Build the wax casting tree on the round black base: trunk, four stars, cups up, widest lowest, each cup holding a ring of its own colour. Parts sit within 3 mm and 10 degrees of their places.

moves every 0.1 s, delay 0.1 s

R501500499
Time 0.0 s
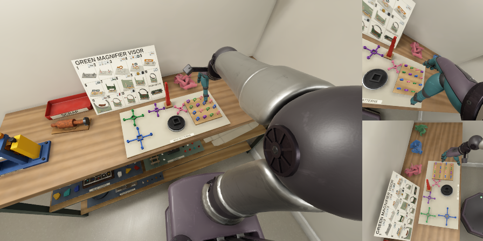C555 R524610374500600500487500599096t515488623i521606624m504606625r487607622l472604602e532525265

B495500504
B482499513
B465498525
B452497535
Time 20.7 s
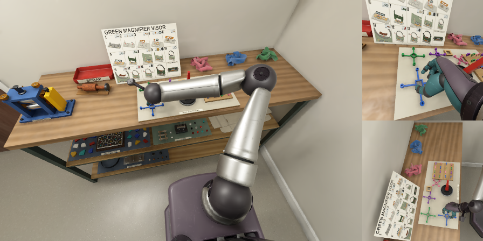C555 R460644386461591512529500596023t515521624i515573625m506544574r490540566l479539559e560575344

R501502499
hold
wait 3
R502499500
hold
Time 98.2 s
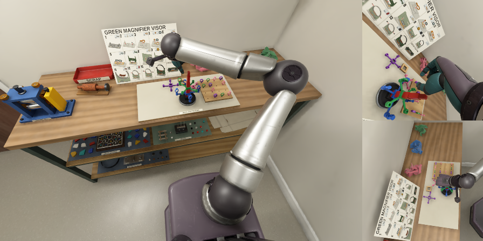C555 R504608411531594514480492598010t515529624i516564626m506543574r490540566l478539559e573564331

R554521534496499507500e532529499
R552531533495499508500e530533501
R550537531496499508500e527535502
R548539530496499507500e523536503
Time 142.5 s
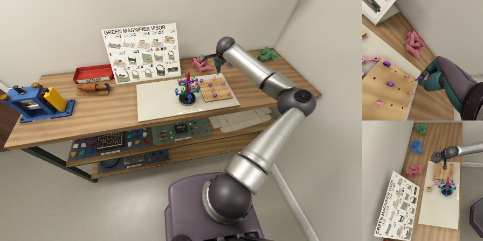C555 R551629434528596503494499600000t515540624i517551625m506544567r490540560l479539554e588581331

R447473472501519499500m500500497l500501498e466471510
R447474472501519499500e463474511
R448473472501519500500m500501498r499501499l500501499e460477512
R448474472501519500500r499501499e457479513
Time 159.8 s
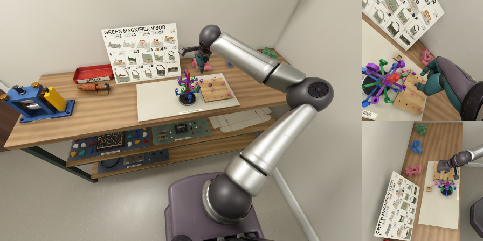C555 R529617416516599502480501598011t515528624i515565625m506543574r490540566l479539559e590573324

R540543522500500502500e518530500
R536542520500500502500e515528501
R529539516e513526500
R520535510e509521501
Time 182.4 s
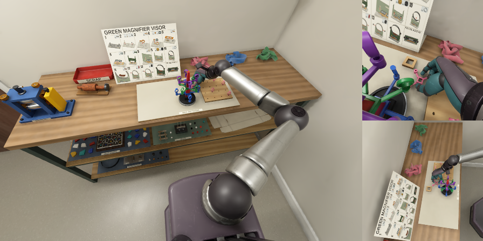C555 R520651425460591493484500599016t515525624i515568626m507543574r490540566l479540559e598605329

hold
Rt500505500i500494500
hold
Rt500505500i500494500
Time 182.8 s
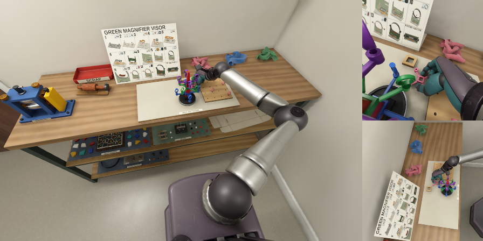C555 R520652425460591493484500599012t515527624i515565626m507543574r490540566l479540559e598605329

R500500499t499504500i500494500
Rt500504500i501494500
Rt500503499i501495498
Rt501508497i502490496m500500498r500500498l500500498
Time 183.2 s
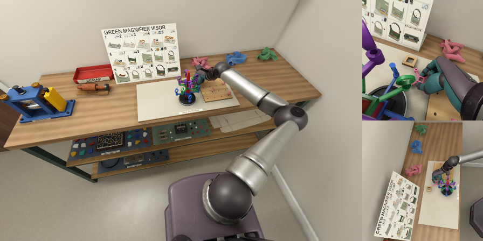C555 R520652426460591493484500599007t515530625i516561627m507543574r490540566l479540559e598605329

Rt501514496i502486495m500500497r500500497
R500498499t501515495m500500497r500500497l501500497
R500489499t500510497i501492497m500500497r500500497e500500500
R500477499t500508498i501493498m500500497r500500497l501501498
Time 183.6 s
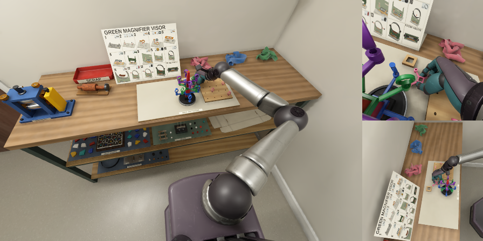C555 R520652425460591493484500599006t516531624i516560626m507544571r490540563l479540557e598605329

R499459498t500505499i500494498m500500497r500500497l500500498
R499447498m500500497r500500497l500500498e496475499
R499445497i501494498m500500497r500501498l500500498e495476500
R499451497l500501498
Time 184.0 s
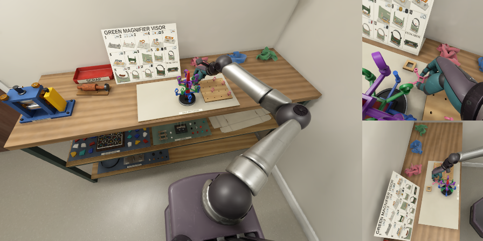C555 R520638425460591493484500599007t515530624i515561625m507544567r490540560l479540554e597598328

R499457496
R498457496m500501499r500501499
R497449493e494477498
R496440490e492474498
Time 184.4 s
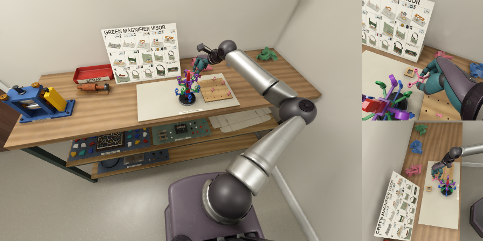C555 R519623424460591493484500599008t515530624i516560625m507544565r490541558l478541553e595590327

R494435484500499500500e493472495
R492437478e494470491
R487446468500498500500e498472486
R484458459e503475481
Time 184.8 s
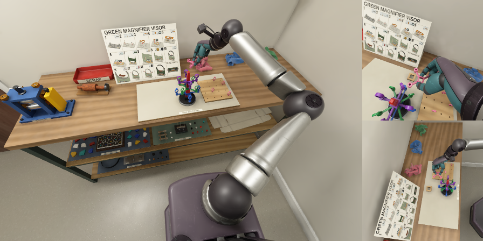C555 R517602419460591493483500599008t515530624i516560625m507545565r490541558l478541553e593581325

R481480453500498500500t501507499r500501500e510484478
R482501454t502507498e514492478
R486517465t502509498i501493498r500501499e514501484
R492521478500499500500t501510497i501491497m500500499l500501499
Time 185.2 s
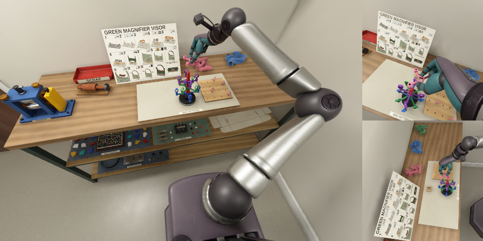C555 R511596404460591493482500598007t516530624i516561625m507545565r490542558l478541553e597576318

R496515490t500508498i501492498m500500498r499501498
R499508495t500506499i501494499m500500499r499500499
hold
Ri501494498m500500501r500500501l501499501
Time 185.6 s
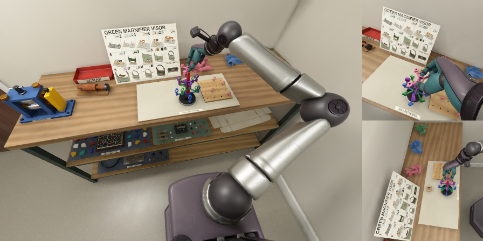C555 R510601401460591492481500598007t516530624i516561626m507545564r490543557l478542552e599577316

Rr500500501
hold
R500502500
R500504500501500500500
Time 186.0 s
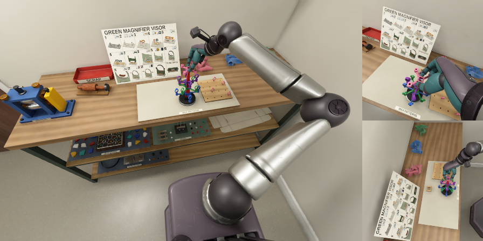C555 R510601400460591492481500598007t516530625i516561625m507545564r490542558l479541552e599577316

R500505500
R500505499
R500505499
R499505499
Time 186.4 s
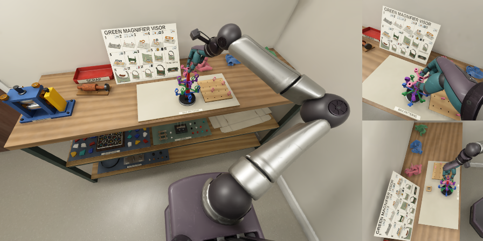C555 R510603401460591493481499598007t516530625i516561625m507545564r490542558l479541552e599578316

R499504499
R500504499
R500505499
R500506499
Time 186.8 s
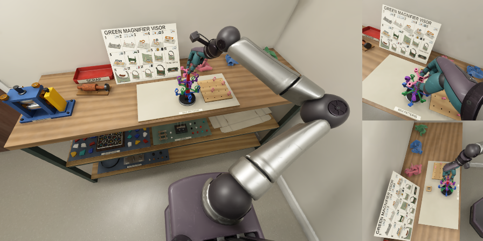C555 R510605401460591493481499598007t516530625i516561625m507545564r490542558l479541552e599579316

R500506498
R500506498
R500506498
R500506499
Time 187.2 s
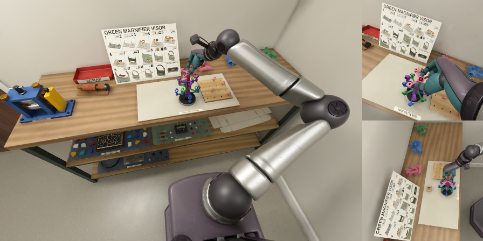C555 R510607401460591493481499598007t516530625i516561625m507545564r490542558l479541552e600579316

R500506499
R500505499
hold
hold
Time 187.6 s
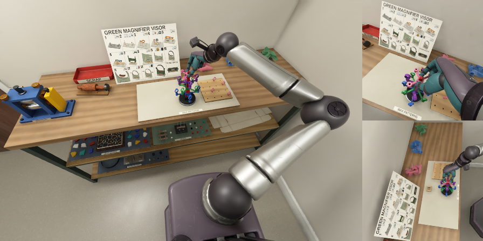C555 R510609401460591493481499598008t516530625i516561625m507545564r490542558l479541552e600580316

hold
Rt500505498i500495499m500500501
Rt500502500i500498500
Rt500499500i500501500m500500499
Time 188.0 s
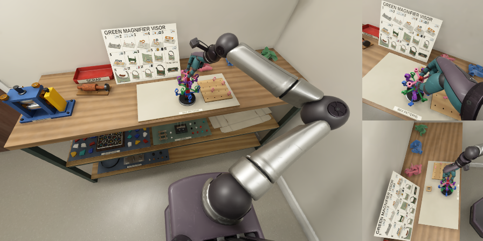C555 R510609401460591493481499598008t516530624i515562626m507545565r490542558l479541552e600580316

Rt500497500i500503499m500500499
Rt500495500i500505500
Rt500494500i500506500m500498503r500500502l500499502
Rt500497500m500498504l500499504
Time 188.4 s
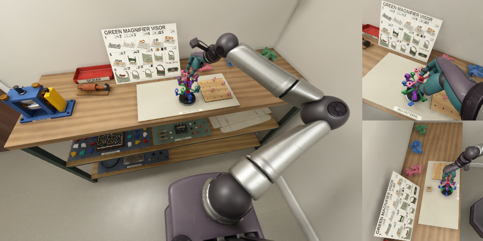C555 R510609401460591493481499598015t515525625i515567626m507544565r490542558l479541553e600580316

Rm499499507r500497504l500499503
R500499499m499500506r500499503
R503492500m499501505l500500502e500502501
R508484501501500499500m500500502r500500502
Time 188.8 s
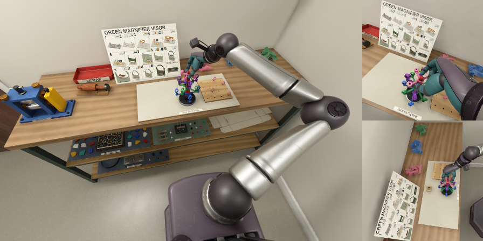C555 R510609401460591493481499598017t515524624i516569625m506543572r490541562l478540556e600580316

R516481505501500496500m500501502r500500502
R525484510502500492500r500500502l501500502
R535493517502500488500r500500502e497494500
R543502523503500485500t500505500i500495500r500499502e497496502
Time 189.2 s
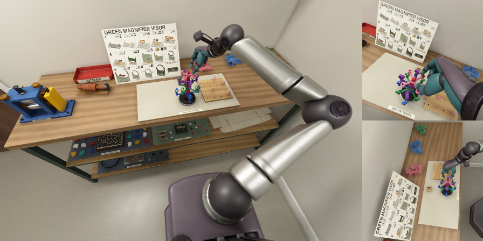C555 R518604404467594495481499598017t515524624i516569625m506544574r490541565l479540559e600577315

R546512525503500483500t500504499i500496499e498499502
R545521525503500482500t499503500i499497500r500500501e498500502
R543529523503500482500t500504499i500496499e498501503
R541534522504500481500t500501500i500499500e499503503
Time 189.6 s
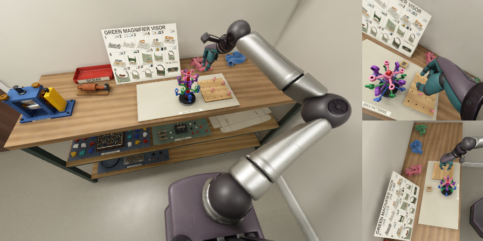C555 R534610413486599498481500598010t515529624i515565625m506544574r490540566l479540559e599577316

R541537522504500482500t500503499i500496499r500500499
R540539521504500482500t500499501i500501501r500500499
R540540522503500483500t500503499i500497499
R539540521503500483500t500499501i500501501r500500501e500510507
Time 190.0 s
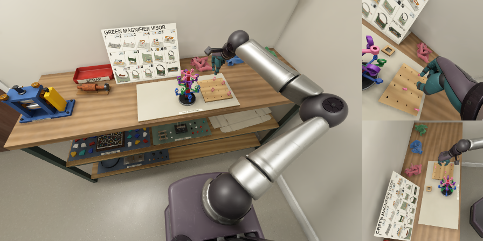C555 R549623421507600502480500598008t515530624i516563625m506544574r490540565l479540559e599579317

R538539521503500484500
R535537519503500486500
R526532514503499489500
R516526508502500493500
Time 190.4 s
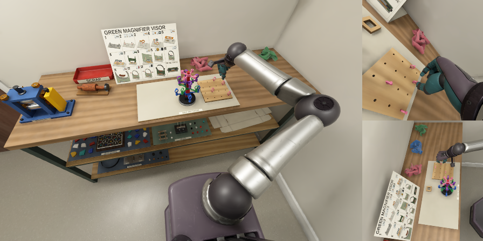C555 R562636428524597504480500598009t515529625i516564626m506544574r490540566l479540559e598583320

R507516503
hold
hold
hold
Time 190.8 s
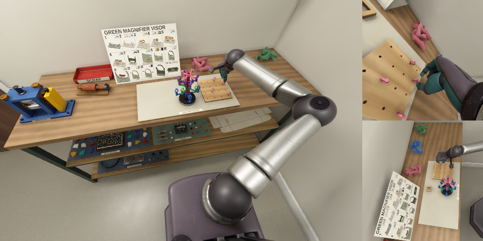C555 R564641429527596505480500598009t515529625i516564626m506544574r490540566l479540559e598584321

R501506499e502507501
R502513499e503510501
R503519499e503512503
R503519499
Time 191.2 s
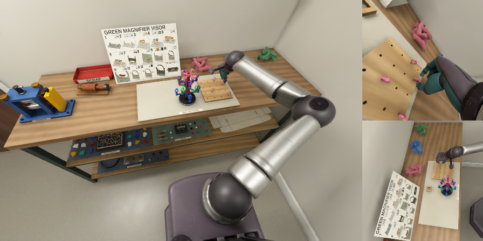C555 R564644429527596505480500598009t515529625i516564626m506544574r490540566l479540559e599586321

R502512500
R500506499
hold
Rt500506500i500493500
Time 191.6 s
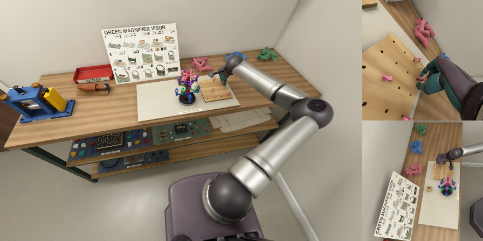C555 R565648429527596505480500598009t515529625i516564626m506544574r490540566l479540559e600587321

hold
Rt500506500i501492500
Rt500506500i501493500
Rt500505500i501493499
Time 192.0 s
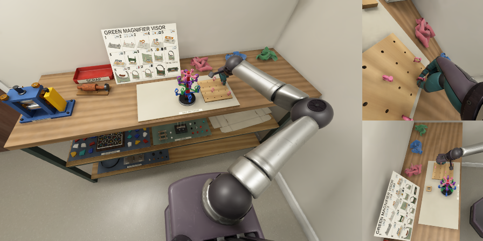C555 R565648429527596505480500598000t515536625i516556626m506544574r490540566l479540559e600587321

Rt500506500
R500497499t500503499i501496499
R499488499t500507498i501492498m500500499r500500498l500500499
R497477498t501510496i502489496m500500497r500500497l500500497
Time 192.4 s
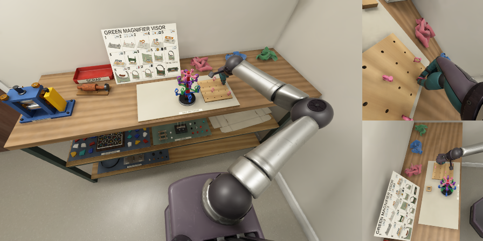C555 R565647429527596505480500598000t515540625i517552626m506544574r490540566l479540559e599587321

R490467495r500500497e495485498
R481461492t501512496i502490496m500500497r500500497l501501498e493482498
R468457487501499500500m500500497r500500497l501501498e490477498
R458454484m500500497r500500497l501501498e486473499
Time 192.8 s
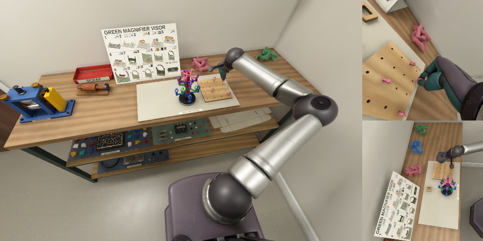C555 R559635427527596506480500598000t515538625i518547624m506544570r490540562l479540556e597581320

R452454480502500499500m500500497r500500497l500500498e483470500
R450453480m500500497r500501497l500500498e481471501
R449454480m500500497l500500498e479471501
R449454480501500500500m500500497r500501498l500501498e477472502
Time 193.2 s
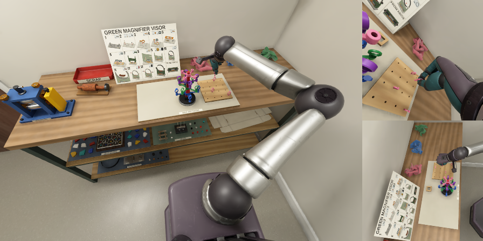C555 R543619421527596508480498598000t515538625i518547624m506544566r490541559l479541553e591571320

R448455479501500501500m500500497r500501498l500501498e475473502
R448457478502500500500m500501498e474475502
R445461478r500501499e472476504
R443465477501500500500r499501499e469478506
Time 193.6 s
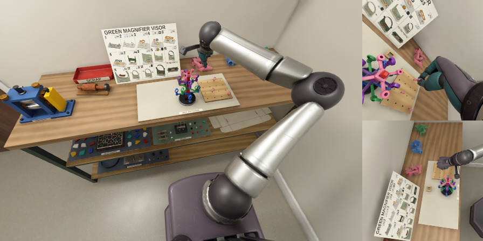C555 R525604414527596510480496598000t515538625i518547624m506545563r490542557l478542551e583562321

R441474477501500500500e468480508
R443483477r500501499e469484508
R454495481501500500500e475490508
R468502486e483495506
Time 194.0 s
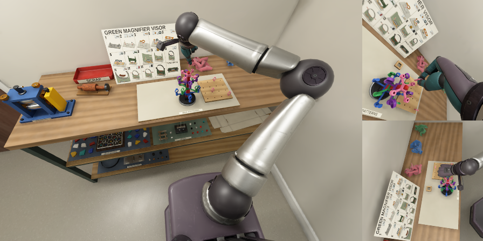C555 R506598407527596511480495598000t515538625i518547624m506545563r490543556l478542551e573556323

R484505493
hold
hold
R501499499501500501500
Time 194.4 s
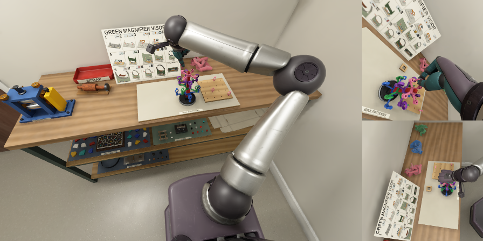C555 R502599405527596511480495598000t515538625i518547624m506545563r490543556l478542551e570555324

hold
hold
R501500499500500500500
R500502500499500499500
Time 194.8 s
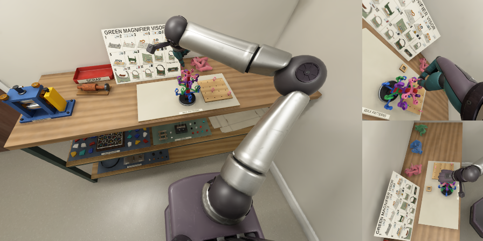C555 R502599406527596511480494598000t515538625i518547624m506545563r490543556l478542551e571555324

R500504501497500498500
R500505502496500498500
R500505502496500498500
R500504501
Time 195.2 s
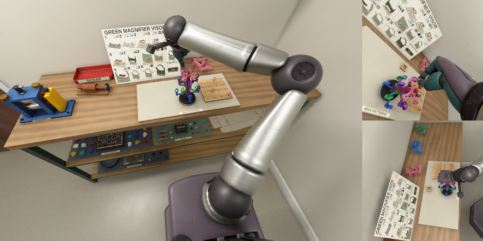C555 R502601406529595508480498598000t515538625i518547624m506545563r490543556l478542551e569556326

R501503500
R501503499
R501503499
R500504499
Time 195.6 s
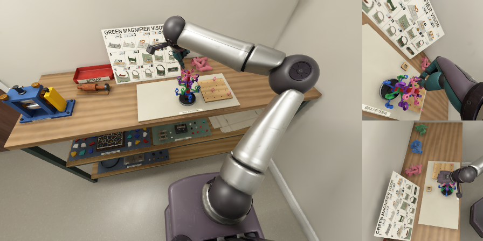C555 R502602406529595507480499598000t515538625i518547624m506545563r490543556l478542551e569556326

R500503499
R500504499
R501503499
R501503499
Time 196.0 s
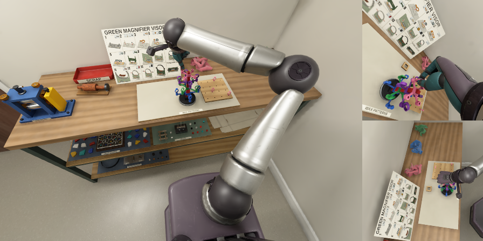C555 R502603406529595507480499598000t515538625i518547624m506545563r490543556l478542551e569556327

R501502499
R500502498
hold
hold
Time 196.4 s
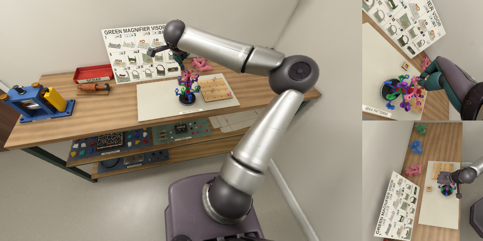C555 R502604406529595507480499598000t515538625i518547624m506545563r490543556l478542551e569557327

hold
Rt501510497i500494498
Rt500503499i500498499
Rt500499500i500501500
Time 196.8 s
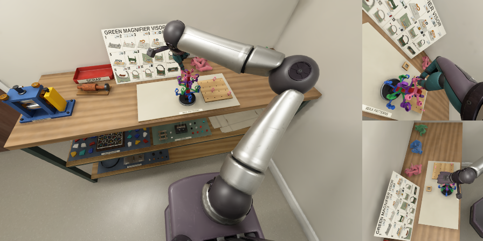C555 R502604406529595507480499598000t514538625i518548624m506545563r490543556l478542551e569557327

Rt500491500i499511502m500499504r500499504l500499503
Rt501491499i498517502m500498507
Rt501495499m500498507r500498507l501498506
Ri498512500m500500506l500499503
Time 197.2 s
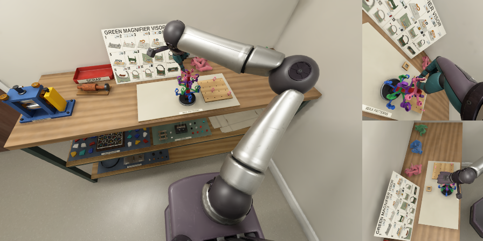C555 R502604406529595507480499598007t515529624i516560626m506543570r490541560l478540555e569557327

Ri499504499m500500502r500500503l500500503
Rm500500502r500500502l500500502
Rm500500502r500500502
R500497499
R499490499r500500502l500500501e499500501
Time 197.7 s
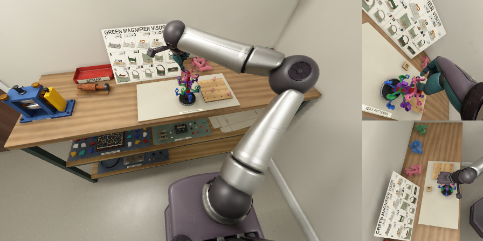C555 R502604406529595507480499598009t515529624i516564625m506543573r490541565l478540558e569557327

R500481498e499498499
R509478492
R522480486l501499501
R538486479e530494472
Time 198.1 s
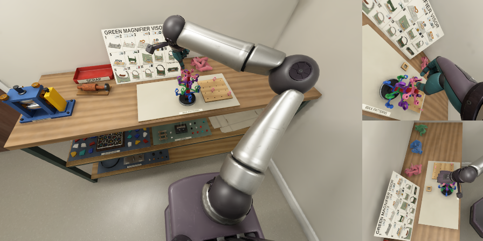C555 R503599405529595507480499598009t515529624i516564626m506543574r490541566l478540559e571555324

R549491476500500501500e539498465
R557499479e544504464
R561508486e543510466
R561517494e541516472
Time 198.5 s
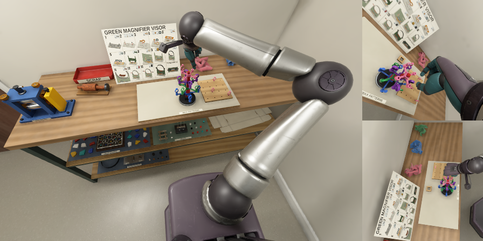C555 R519597398529596507480499598009t515529624i516564626m506543574r490541566l479539560e584555312

R560523501499500501500e537520477
R557527506e533523482
R556530509e530524485
R554532511e527525488
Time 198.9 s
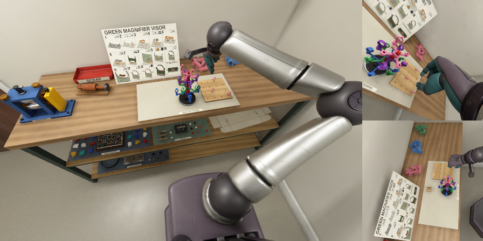C555 R539604399527596506480499598009t515529624i516564626m506543574r490541566l479539560e596563305

R553533512e525527490
R551536513500500500500
R548539512
R539541510
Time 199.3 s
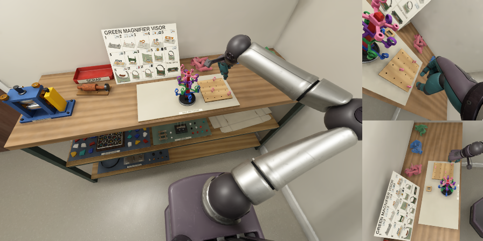C555 R557616403527596506480500598009t515529624i516564626m506543574r490541566l479539560e604572302

R530541507500500500500e514524498
R519542504e511524501
R512542503e509521502
R506537501e506517503
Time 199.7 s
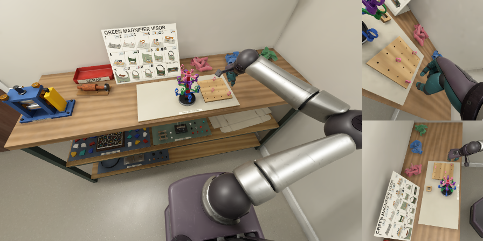C555 R567631406527596505480500598009t515529624i516564626m506543574r490541566l479539560e608580301

R503528500
R500516499
hold
hold
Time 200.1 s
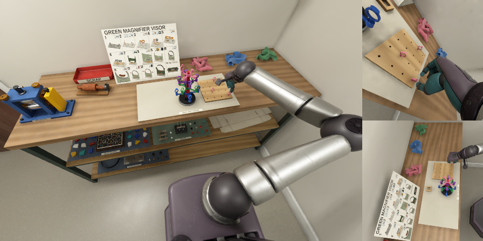C555 R568640406527596506480500598009t515529624i516564626m506543574r490541566l479539560e609583302

hold
hold
R500506499
R501513499
R501519500
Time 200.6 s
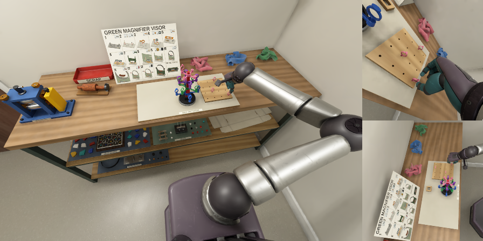C555 R568642406527596506480500598009t515529624i516564626m506543574r490541566l479539560e609583302

R501518500e503511503
R501512499
R500506499500501501500
R501501499
